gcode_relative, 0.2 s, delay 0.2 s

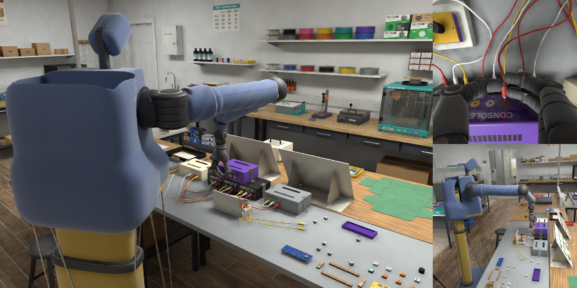R 752 -289 108, 1 0 -100, 58 81 0, 3, tips 0 -15 158, 15 6 160, -15 14 160. Base. Camera -1071 -642 890, 93 19 -30, 20 -98 -1

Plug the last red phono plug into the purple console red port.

G91 G1 X1.8 Y-0.7 Z-0.6 A0.0 B0.0 C0.0 S0.0
